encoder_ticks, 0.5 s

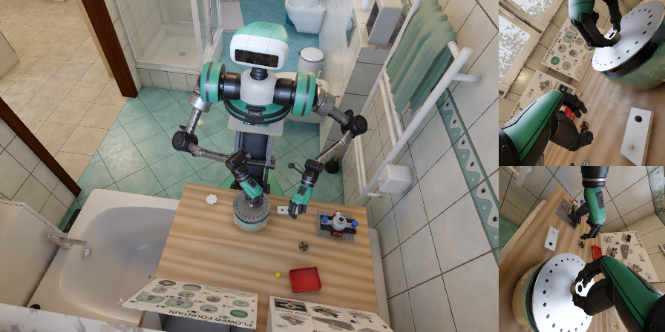R joints 43 23 -52 112 39 -73 -14, 449 40 131, 27 -8 -96, 32 95 1, 18, tips 15 29 124, 24 62 125, 7 60 125, -10 44 56, -22 42 51. L joints -3 62 -13 129 30 -47 13, 450 241 103, 31 13 -94, -83 52 -21, 36, tips 15 -21 125, 24 -72 126, 6 -72 126, -10 -40 66, -21 -39 60. Torso joints 296. Base. Camera 1046 75 1220, -59 -6 -81, -14 99 3
2533,2314,1452,3321,2497,1214,1893,18,15,29,124,24,62,125,7,60,125,-10,44,56,-22,42,51,2014,2749,1898,3517,2387,1513,2199,36,15,-21,125,24,-72,126,6,-72,126,-10,-40,66,-21,-39,60,296,0,0,2048

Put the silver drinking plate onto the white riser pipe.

2524,2316,1446,3314,2489,1228,1889,3,16,46,118,22,54,122,6,52,122,-10,44,55,-22,41,51,2014,2749,1898,3517,2387,1512,2199,37,15,-21,125,24,-72,126,6,-72,126,-10,-40,66,-21,-39,60,296,0,0,2048
